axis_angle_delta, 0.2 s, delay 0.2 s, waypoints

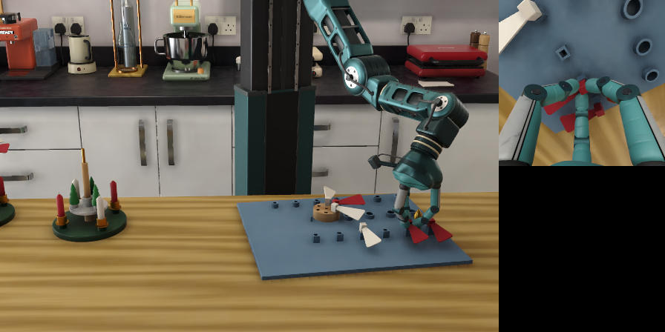R 586 -20 47, -8 0 -100, -25 97 2, 10, tips 0 -13 152, 12 7 152, -11 6 152. Base. Camera 1500 -803 600, -86 38 -35, 40 92 1

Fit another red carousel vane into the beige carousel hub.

position: -1.3 -1.3 3.3; gripper: 0.0; thumb: 0.0 1.0 -0.5; index: -1.4 -0.8 -0.8; middle: 1.3 -0.8 -0.8
base: 0.0 0.0 0.0
